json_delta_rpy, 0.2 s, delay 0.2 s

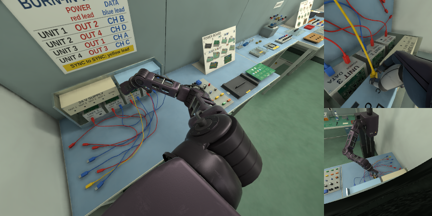R 586 -245 1033, 69 -31 -65, 19 95 -25, 1, tips 16 30 104, 14 49 105, 5 38 53, -9 36 47, -18 35 43. Base. Head -45 55. Camera 96 -51 1525, 41 -40 -82, -71 -71 0

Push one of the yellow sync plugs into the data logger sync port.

{"arm": {"position": {"x": -5.0, "y": 3.4, "z": -0.8}, "grip": 0.00}, "base": {"forward": 0.3, "left": -0.1, "turn_left": 0.0}}
